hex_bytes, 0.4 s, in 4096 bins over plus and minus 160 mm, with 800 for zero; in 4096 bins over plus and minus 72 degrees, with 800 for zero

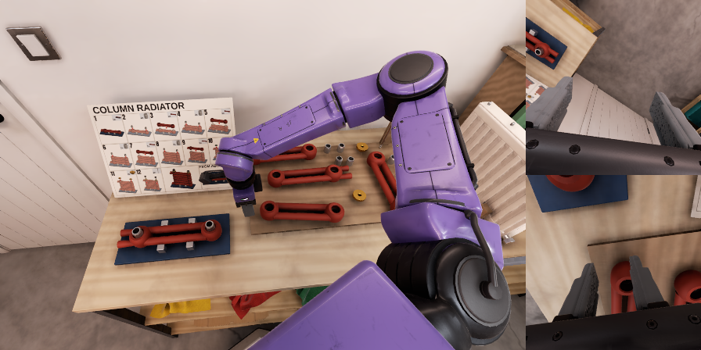R -42 591 359, 8 100 2, -15 0 99, 40. L -540 234 74, 0 100 0, -84 0 -54, 94. Base. Head -33 52. Camera 694, 0 78 62, 100 0 0

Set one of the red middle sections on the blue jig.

39883D88E80583288E47E800800800800800800000800800800800800
